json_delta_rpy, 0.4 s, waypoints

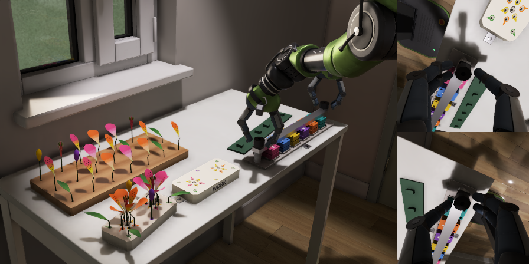R 386 -314 78, -1 0 -100, -89 -45 1, 38, tips 0 -29 145, 12 26 146, -12 26 146. L 387 77 79, -1 -1 -100, 94 35 -1, 39, tips 0 30 145, 12 -27 146, -12 -26 146. Base. Camera -185 1027 608, 58 -70 -43, -76 -65 4

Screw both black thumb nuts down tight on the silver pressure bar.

{"right": {"position": {"x": 1.8, "y": -0.5, "z": 1.0}, "rotation": {"roll": 0.3, "pitch": -0.8, "yaw": 60.8}, "grip": 0.31, "thumb": {"thumb_x": 0.0, "thumb_y": 0.3, "thumb_z": 0.6}, "index": {"index_x": 0.0, "index_y": 0.9, "index_z": 0.6}, "middle": {"middle_x": 0.0, "middle_y": 1.1, "middle_z": 0.6}}, "left": {"position": {"x": 1.6, "y": -0.7, "z": 0.5}, "rotation": {"roll": 0.3, "pitch": -0.4, "yaw": 64.5}, "thumb": {"thumb_x": 0.0, "thumb_y": -0.7, "thumb_z": 0.0}, "index": {"index_x": 0.0, "index_y": -0.4, "index_z": -0.1}, "middle": {"middle_x": 0.0, "middle_y": -0.5, "middle_z": -0.1}}, "base": {"forward": -0.1, "left": -0.1, "turn_left": 0.0}}
